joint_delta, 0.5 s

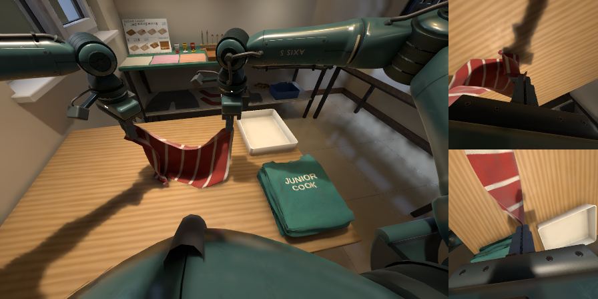R joints 109 28 -105 95 -79 81 -16, 489 -96 1015, 11 0 -99, 98 -15 11, 2. L joints 114 36 -113 95 102 -82 13, 502 188 1015, 9 9 -99, 66 74 13, 2. Torso joints 387. Base. Head -10 46. Camera 108 -14 1316, 68 -12 -72, -17 -99 0

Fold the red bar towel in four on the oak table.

R536531513537493518473499 L547492509545487465349499 B500500500
